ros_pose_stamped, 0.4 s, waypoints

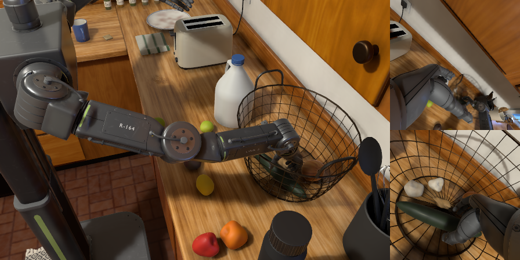R 683 -246 67, -24 13 -96, 97 9 -23, 54, tips 13 6 104, 18 73 105, 3 73 105, -11 73 102, -23 75 92. L 461 129 476, 35 -91 -23, -79 -42 44, 81, tips 13 10 103, 18 -89 104, 3 -89 105, -11 -90 102, -24 -88 86. Camera 237 -824 873, 20 69 -69, 96 -28 -1
right_pose: {position: {x: 0.6828, y: -0.2460, z: 0.0668}, orientation: {x: -0.674, y: -0.726, z: 0.033, w: 0.134}}
right_gripper: {position: 0.0540}
right_thumb: {thumb_x: 0.0128, thumb_y: 0.0061, thumb_z: 0.1043}
right_index: {index_x: 0.0177, index_y: 0.0725, index_z: 0.1053}
right_middle: {middle_x: 0.0032, middle_y: 0.0728, middle_z: 0.1049}
right_ring: {ring_x: -0.0109, ring_y: 0.0728, ring_z: 0.1019}
right_little: {little_x: -0.0229, little_y: 0.0746, little_z: 0.0917}
left_pose: {position: {x: 0.4607, y: 0.1291, z: 0.4756}, orientation: {x: 0.733, y: -0.281, z: 0.416, w: 0.459}}
left_gripper: {position: 0.0806}
left_thumb: {thumb_x: 0.0126, thumb_y: 0.0103, thumb_z: 0.1033}
left_index: {index_x: 0.0178, index_y: -0.0890, index_z: 0.1043}
left_middle: {middle_x: 0.0033, middle_y: -0.0895, middle_z: 0.1053}
left_ring: {ring_x: -0.0106, ring_y: -0.0901, ring_z: 0.1021}
left_little: {little_x: -0.0236, little_y: -0.0879, little_z: 0.0857}

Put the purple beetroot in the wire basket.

right_pose: {position: {x: 0.6694, y: -0.2352, z: 0.1646}, orientation: {x: -0.678, y: -0.712, z: -0.037, w: 0.181}}
right_gripper: {position: 0.0538}
right_thumb: {thumb_x: 0.0128, thumb_y: 0.0052, thumb_z: 0.1043}
right_index: {index_x: 0.0181, index_y: 0.0739, index_z: 0.1053}
right_middle: {middle_x: 0.0032, middle_y: 0.0739, middle_z: 0.1049}
right_ring: {ring_x: -0.0109, ring_y: 0.0744, ring_z: 0.1019}
right_little: {little_x: -0.0229, little_y: 0.0756, little_z: 0.0912}
left_pose: {position: {x: 0.4606, y: 0.1292, z: 0.4756}, orientation: {x: 0.733, y: -0.282, z: 0.416, w: 0.459}}
